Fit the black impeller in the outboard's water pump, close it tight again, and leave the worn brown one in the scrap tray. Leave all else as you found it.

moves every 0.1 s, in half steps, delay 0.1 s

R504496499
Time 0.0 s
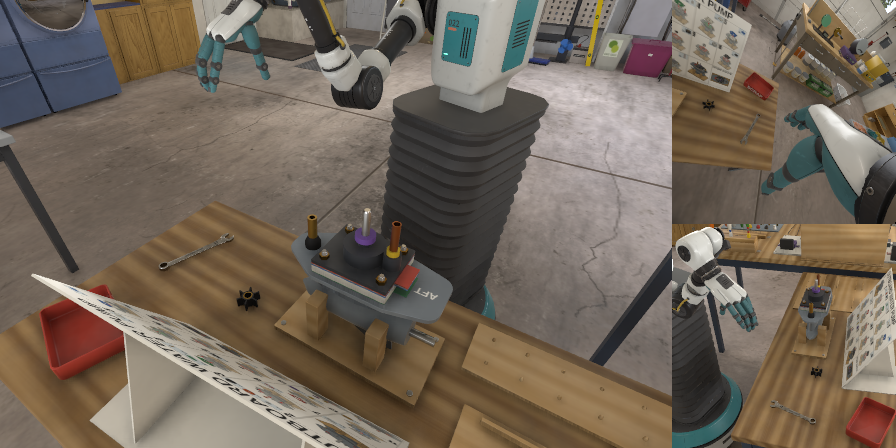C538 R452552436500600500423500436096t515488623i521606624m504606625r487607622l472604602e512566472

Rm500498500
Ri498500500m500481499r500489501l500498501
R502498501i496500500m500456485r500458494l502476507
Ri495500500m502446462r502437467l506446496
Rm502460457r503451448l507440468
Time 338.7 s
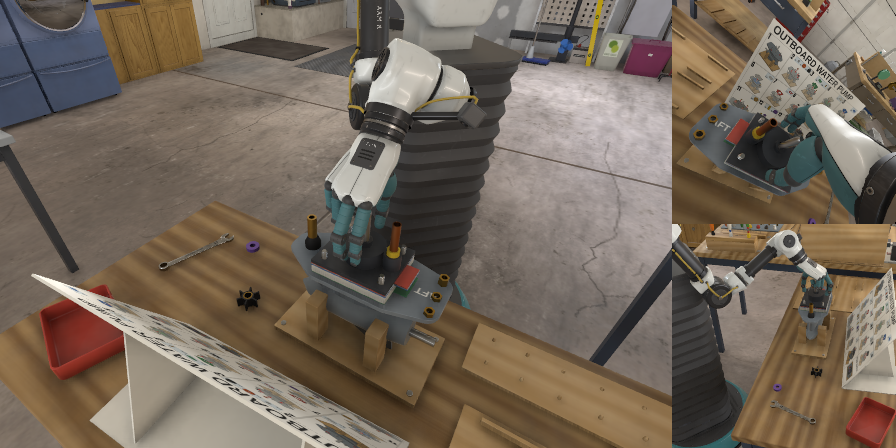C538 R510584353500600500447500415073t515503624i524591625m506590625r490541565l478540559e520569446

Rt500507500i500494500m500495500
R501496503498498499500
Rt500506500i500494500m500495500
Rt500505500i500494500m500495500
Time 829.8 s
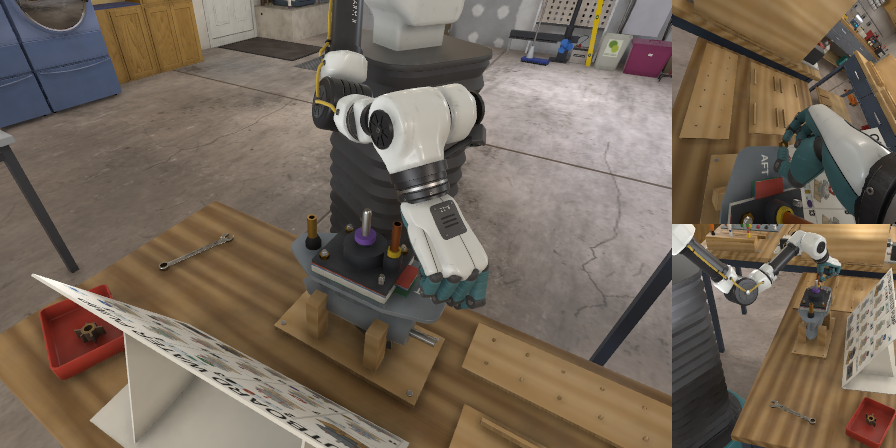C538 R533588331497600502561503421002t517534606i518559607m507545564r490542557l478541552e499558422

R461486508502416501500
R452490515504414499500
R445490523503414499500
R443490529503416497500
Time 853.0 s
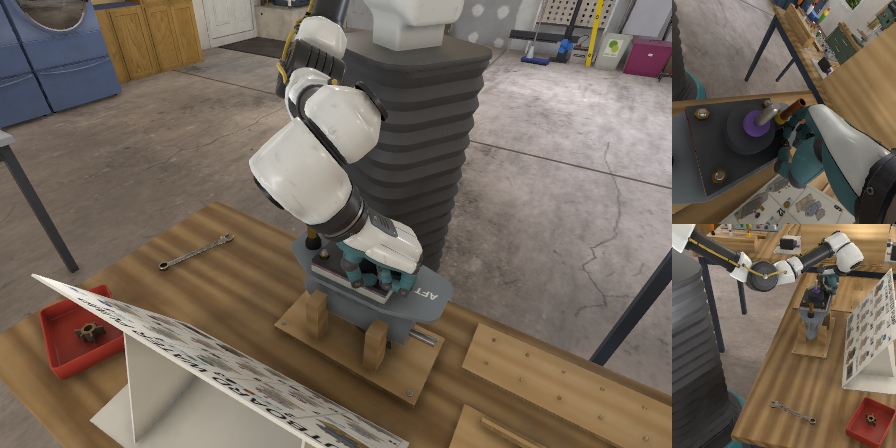C538 R515591338500600501597500526003t517535606i519562607m506543573r490540564l478539558e494539406

R502496507499494502500t501506496i500494497m500500499r500501499l501501499
R500496506497512501500t502511493i502488494m501500497r500500497l501501497
R499496504497544501500t502514492i502487494r500500497
R497496503499574502500i502489494m500500497r500500497l501500498
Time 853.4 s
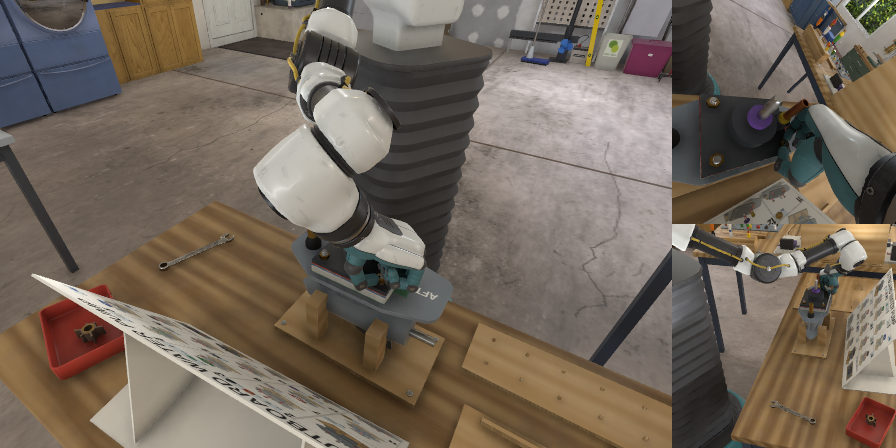C538 R515591338500600500596500528001t517536605i518560606m506543572r490540563l479540557e491542408

R499494504500594500500t502513493i502489494m500500497r500500497l501500498
R499494504498602499500t502512494m500500497l500500498
R501494504499588497500t501506497i501494497m500500499r500500499l500500499
R503494503499552497500t500499500i500499500m500500502r500500502l500500501
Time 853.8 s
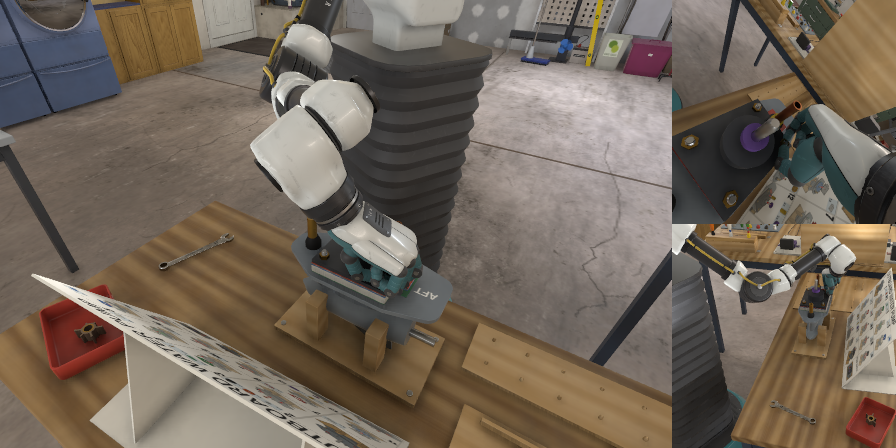C538 R514591338499600500595501470000t518537605i518559607m507543568r490540560l479540555e477550422

R504494501500500500500t500497501i500502500r500500502
R504496501499446502500t500498499
R504498501499412502500t500499499i500501499
R504498501498400499500
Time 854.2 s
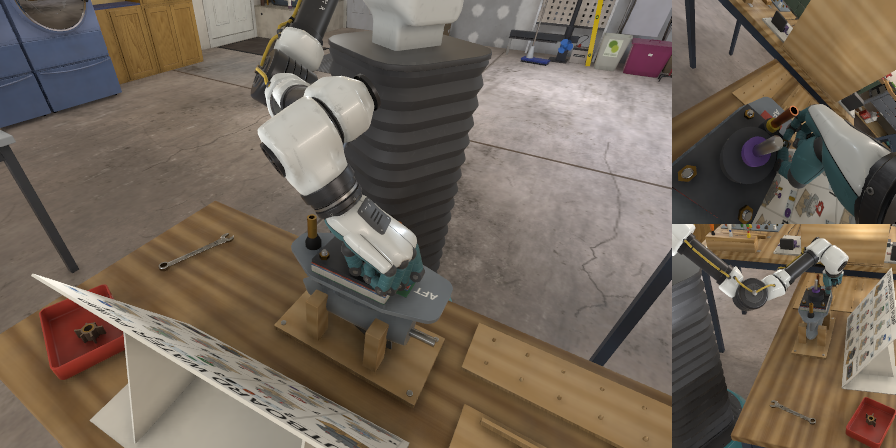C538 R515591338499600500597501476003t517534605i518561607m507543570r490540562l479540556e481548417

R504496501501406498500
R503494503501432498500
R504492506500466500500
hold
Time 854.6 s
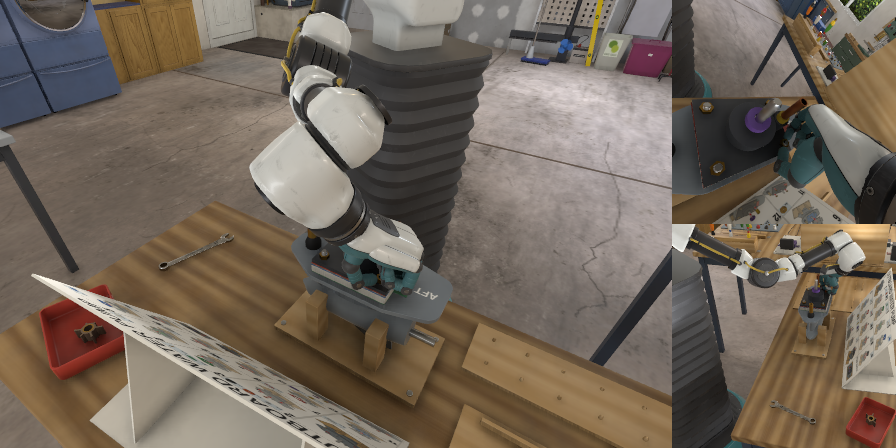C538 R515591338501600501596499527004t517534605i518562606m507543570r490540562l479540556e493540407

hold
R501496504
R501498503500500500500t500499501i500497501m500500504r500500504l500499504
R501498503500496500500
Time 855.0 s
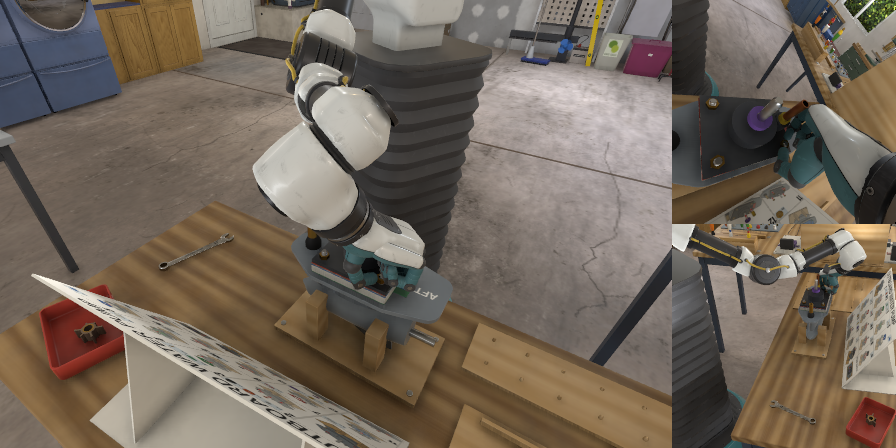C538 R515591338500600500595500530004t517533605i518562606m507543570r490540562l479540556e494540406

R501496503i500501501
Rt501505498i500498498m499500500r499500500l500501500
R499496504500514500500t502511495i502492495m500500497r500500497l501500497
R499498504499546502500t502514494i502489494l501500497
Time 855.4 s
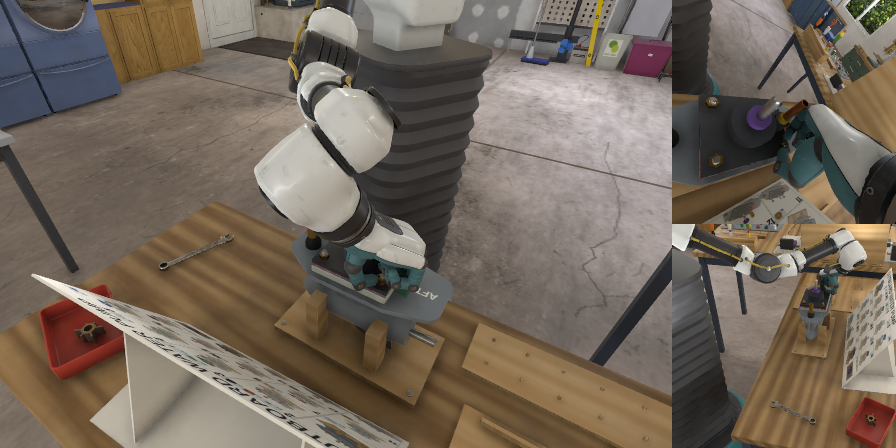C538 R515591338500600500595500532003t517534605i518560607m506543574r490540566l478539559e494539406

R499496504499576502500t501508497i501493497m500500497r500500497l501500497
R498496506500594500500m500500497r500500497l501500497
R500494506499604497500t501508497i501493497l500500498
R502494507499584497500t501503498i501496498m500500499r500500499l501500500
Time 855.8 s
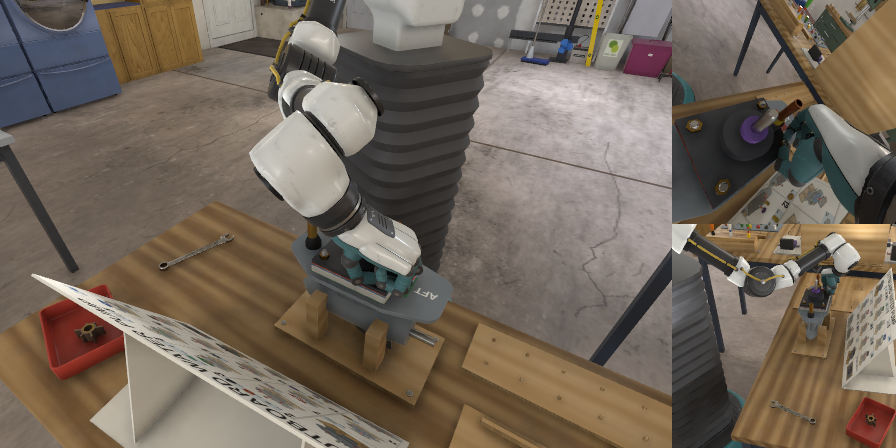C538 R515591338499600501599501484000t517536605i518560607m506543569r490540561l479539555e479549419

R502494505499548497500t500499500i500500499m500500502r500500502l500500502
R504496501500492500500t501497501i500502499
R503496499499442502500
R504496499500410500500t500498501i500501500
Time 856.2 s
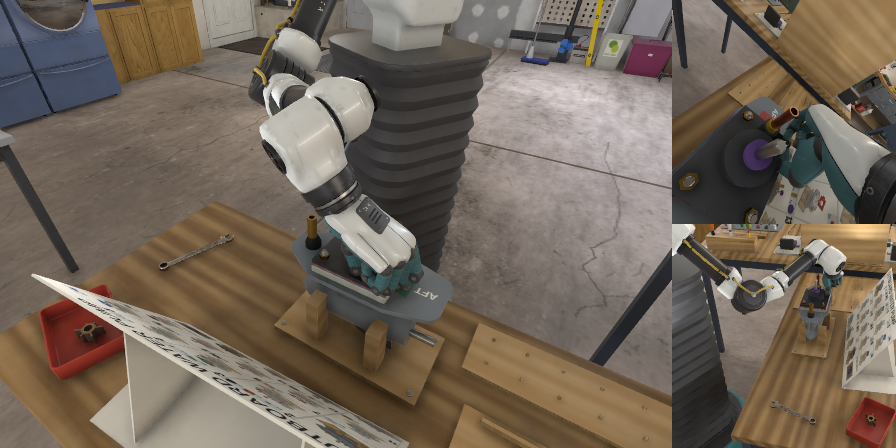C538 R515591339500600501591500459002t517535605i518561607m506543570r490540563l479539557e476551423

R504496501498402499500t500499499
R505496504501406498500t500503500i500497502m500500504r500500503l500500503
R503494503500432500500t500505500
R504494506500464500500t501499500i500501500
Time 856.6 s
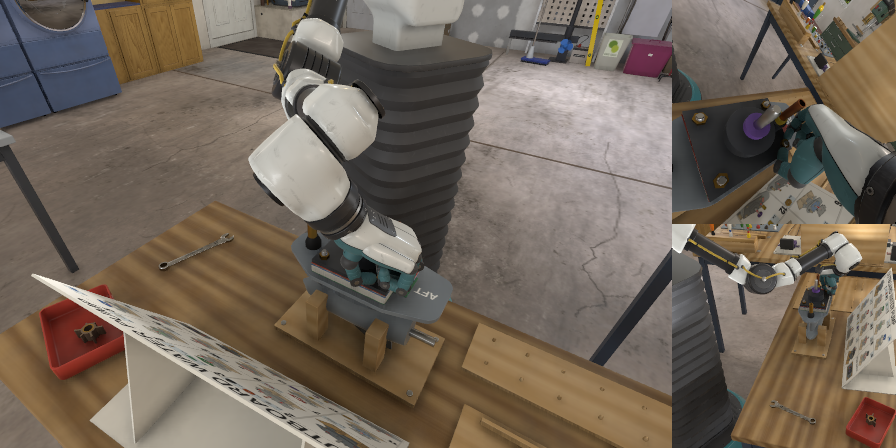C538 R515591338500600501597500523003t517534606i518561608m507543573r490540565l479539559e493540407

Rt501504497i501496497m500500499r500501500l500500499
R500496506500504500500t502509495i502491495m500500497r500500497l501500497
R499496504499534502500t501507497i501495497
R497496501499564502500t501507497i501495497m500500497r500500497l501500497
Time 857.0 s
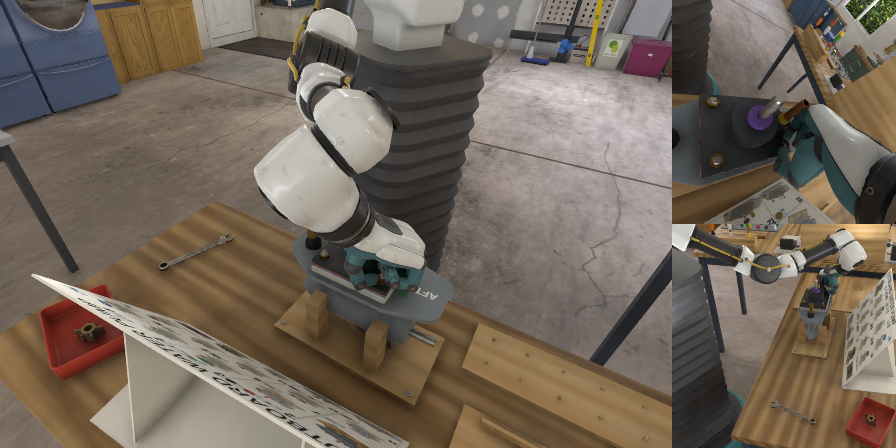C538 R515591338500600501595499530001t518535605i519559607m507543572r490540564l479539558e493541407

R497496503499588502500t501507497i501495497m500500497r500500497
R499494504498600499500t501509496i501493497m500500497l500500498
R501494504499596497500t500506498i500495498m500500499
R501494503499564497500t500501499i500499499m500500501r500500501l500500501
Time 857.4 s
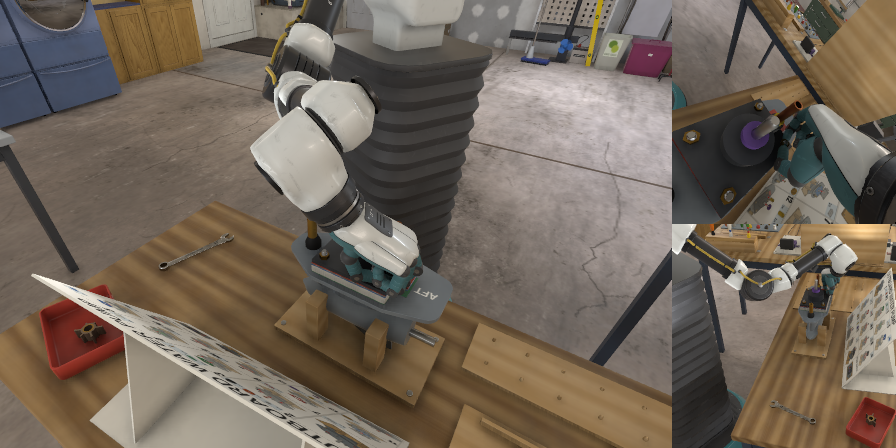C538 R515591338499600501598501482000t518536605i519559606m507543569r491540561l479539555e481548418

R501494503498516499500t500498500i500501499m500500502
R504496501499460502500t501497501i501502499
R504498501499420502500i500501499
R504498499500402500500t500499500
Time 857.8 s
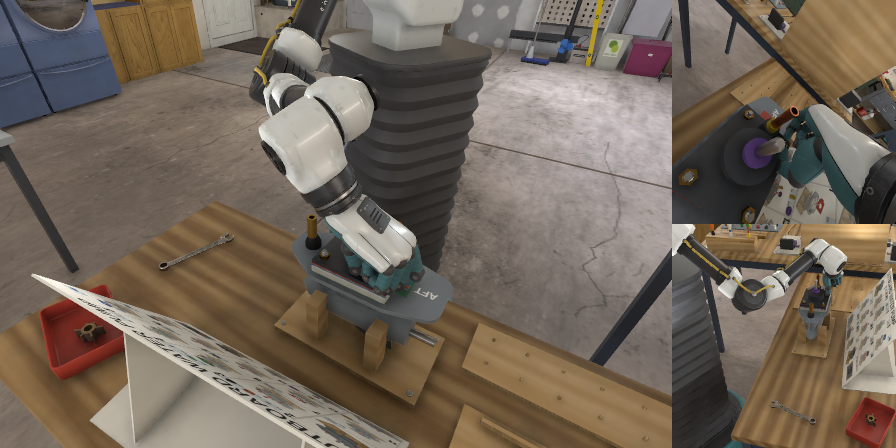C538 R515591338499600500596501471004t518533606i519562606m507543570r491540562l479539556e480549419

R504496501501402498500t500499499m500500501r500500501l500500501
R503494503501420498500t500505500i500497502m500500504r499500504l500500504
R504494506500452500500
Rt500499500i500501501l500500502
